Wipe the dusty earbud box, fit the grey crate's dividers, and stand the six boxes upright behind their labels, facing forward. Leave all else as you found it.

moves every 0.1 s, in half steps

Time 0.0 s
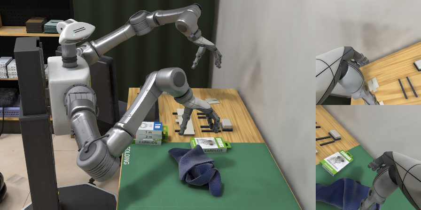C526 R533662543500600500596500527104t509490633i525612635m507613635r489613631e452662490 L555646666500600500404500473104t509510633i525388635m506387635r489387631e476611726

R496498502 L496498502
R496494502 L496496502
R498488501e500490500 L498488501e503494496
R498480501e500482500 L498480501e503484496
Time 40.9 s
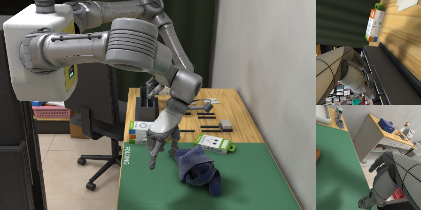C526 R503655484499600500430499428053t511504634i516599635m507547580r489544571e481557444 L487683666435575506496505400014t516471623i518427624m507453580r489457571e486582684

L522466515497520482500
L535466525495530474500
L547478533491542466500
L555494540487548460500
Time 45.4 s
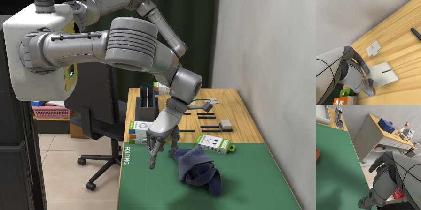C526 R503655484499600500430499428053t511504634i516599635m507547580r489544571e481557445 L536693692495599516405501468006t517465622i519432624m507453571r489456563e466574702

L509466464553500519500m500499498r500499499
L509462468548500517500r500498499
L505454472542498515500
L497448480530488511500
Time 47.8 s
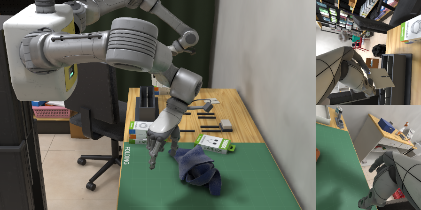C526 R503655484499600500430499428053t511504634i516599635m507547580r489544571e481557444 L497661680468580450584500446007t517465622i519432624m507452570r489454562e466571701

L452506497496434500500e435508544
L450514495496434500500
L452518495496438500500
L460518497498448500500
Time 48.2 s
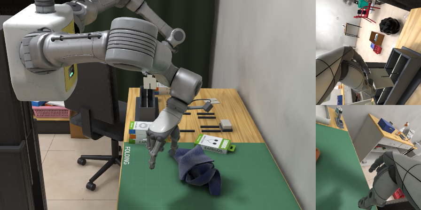C526 R503655485499600500430499428053t511504634i516599635m507547580r489544571e481557444 L488664679494579439599500489007t517465622i519432624m507452570r489454562e451572711

L472514497498462500500
L484508498498478500500
Lt501496499i500505498
Lt501497499i500503498m500500501r500501501
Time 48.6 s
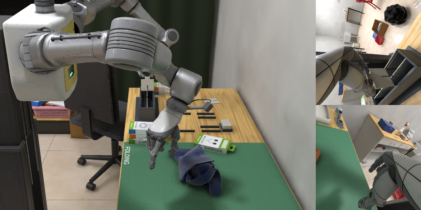C526 R503655484499600500430499428053t511504634i516599635m507547580r489544571e481557445 L486666678502579438600500503007t517465623i518432624m507452570r489454562e445573713

Lt501497499m500500502r500501502
Lt501497499m500500503r500501503
Lt501497499
L496498498
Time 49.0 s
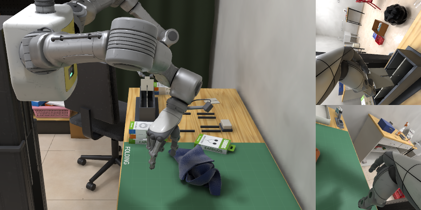C526 R503655484499600500430499428053t511504634i516599635m507547580r489544571e481557445 L486666678502579438600500503007t517465622i518431623m507452573r489455565e445573714

L496498498
L496498498
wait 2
L498506496500498500500
L498516496502494500500
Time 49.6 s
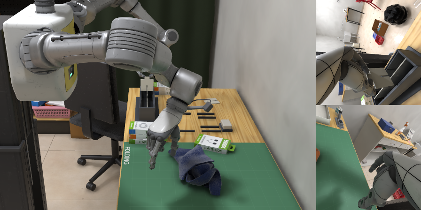C526 R503655484499600500430499428053t511504634i516599635m507547580r489544571e481557445 L486667678502579438600500503007t517465622i518431623m507452573r489455565e444573714

L500520496
L498518498
L498510498
L498502500500500498500
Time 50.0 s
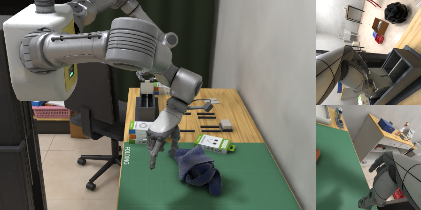C526 R503655484499600500430499428053t511504634i516599635m507547580r489544571e481557445 L486671678503579439600500505007t517465622i518431623m507452573r489455565e446575713

hold
hold
hold
hold
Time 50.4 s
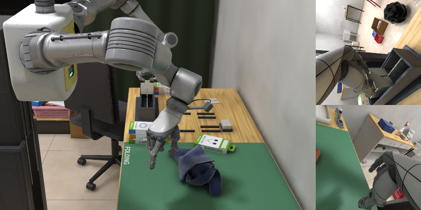C526 R503655484499600500430499428053t511504634i516599635m507547580r489544571e481557445 L486671678504579439600499505007t517465622i518431623m507452573r489455565e445575714

hold
L498508498
L498518498
L498522498
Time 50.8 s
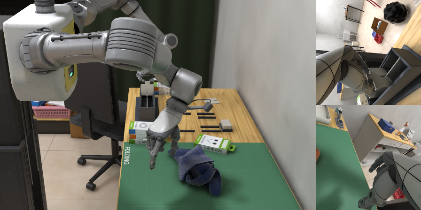C526 R503655484499600500430499428053t511504634i516599635m507547580r489544571e481557445 L486673678504579439600499505007t517465622i518431623m507452573r489455565e446576713

L498520498
L498520498
L498518498
L496512498
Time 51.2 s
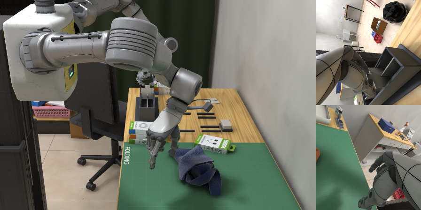C526 R503655484499600500430499428053t511504634i516599635m507547580r489544571e481557445 L486678678504579439600499505007t517465622i518431623m507452573r489455565e448579713

hold
L498498498
hold
hold
hold
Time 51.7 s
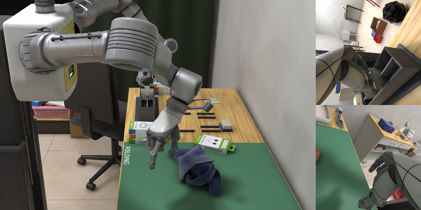C526 R503655484499600500430499428053t511504634i516599635m507547580r489544571e481557445 L486678678504579439600499505007t517465622i518431623m507452573r489455565e448579713

hold
L500496498
hold
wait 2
L498512498
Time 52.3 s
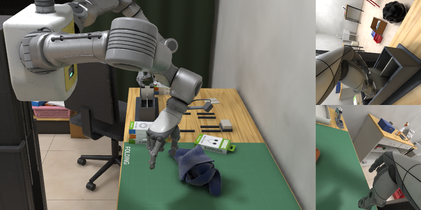C526 R503655484499600500430499428053t511504634i516599635m507547580r489544571e481557445 L486678678504579439600499505007t517465622i518431623m507452573r489455565e448579713

L498524500
L498528500
L496526500498500500500e520516491
Re502504500 L496516498e516510492
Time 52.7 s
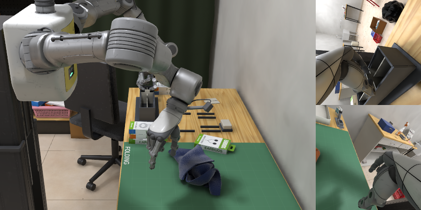C526 R503655484499600500430499428053t511504634i516599635m507547580r489544571e481557444 L486684678504578438600499505007t517465622i518431623m507452573r489455565e451583712

Le508504496
L498498498502500500500
hold
hold
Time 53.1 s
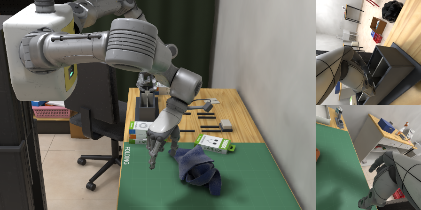C526 R503655484500600500430499428053t511504634i516599635m507547580r489544571e481558444 L486685678503579438600500505007t517465622i518431623m507452573r489455565e451583711

L498498500t501498499i500502499
L498496500t500499500i500501500
Lt500501500i500499500
hold
